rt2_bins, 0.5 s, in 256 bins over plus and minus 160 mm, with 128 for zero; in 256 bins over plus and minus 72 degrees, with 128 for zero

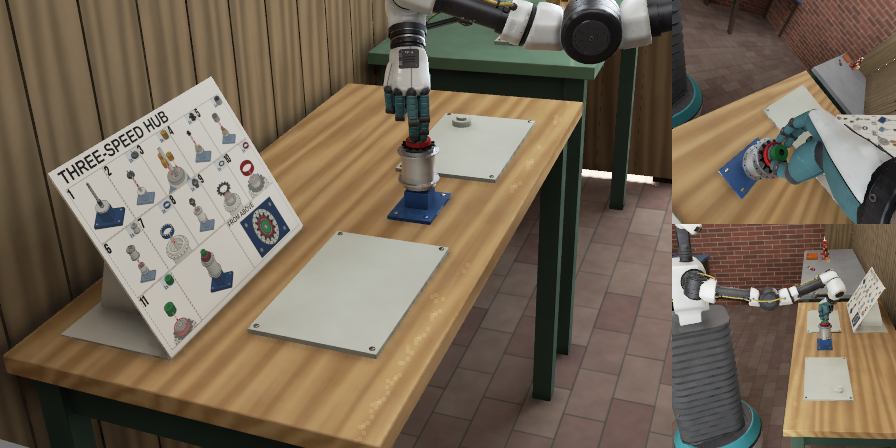R 625 -280 152, 0 0 -100, 8 100 0, 28, tips 16 25 125, 24 68 126, 6 68 125, -10 41 66, -21 39 59. Base. Camera 751 1228 735, 2 -89 -45, -100 1 -6

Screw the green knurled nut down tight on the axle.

0 128 128 127 128 127 113 243 129 150 120 126 117 125 127 118 124 128 128 127 128 128 127 128 128 128
